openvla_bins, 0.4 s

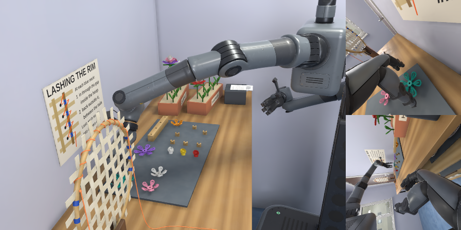R 466 -66 1434, -11 -3 -99, -80 59 7, 50, tips 17 13 124, 27 79 125, 6 80 125, -16 80 121. L -174 185 1015, 6 91 41, 31 -41 86, 95, tips 17 9 123, 29 -103 125, 6 -103 124, -13 -41 67. Base. Camera 1491, -5 -91 -41

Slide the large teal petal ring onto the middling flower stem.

128 128 128 128 128 128 134 128 128 128 128 128 128 128 128 128 128 128 128 130 138 133 128 126 129 252 128 128 128 128 128 128 128 128 128 128 128 128 128 128 128
